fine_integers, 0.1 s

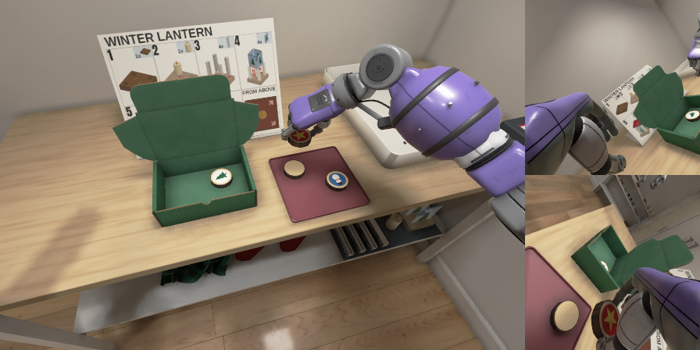R 579 -209 116, 42 -2 -91, 4 100 0, 32, tips 15 15 124, 16 80 125, 6 44 63, -10 42 56. L 420 314 249, 45 -21 -87, -78 37 -50, 30, tips 15 -24 124, 21 -70 125, 4 -69 125, -12 -70 122. Base. Head -14 51. Camera 172 -18 508, 61 -15 -78, -24 -97 0
57869,-20922,11573,484,27071,-136,3228,1507,1488,12429,1565,7989,12540,623,4444,6316,-984,4227,5608,42003,31427,24905,-14973,23535,-6278,2983,1518,-2445,12432,2098,-6964,12543,403,-6892,12537,-1249,-6991,12164,0,0,0,-2431,8887

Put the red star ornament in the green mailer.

58018,-14776,11694,-93,26963,96,1715,1619,2866,12237,1684,6507,12335,623,4400,6319,-979,4147,5655,42000,31423,24938,-14972,23535,-6288,2977,1516,-2454,12433,2096,-6967,12541,402,-6889,12540,-1250,-6988,12167,7,-10,-1,-2433,8860
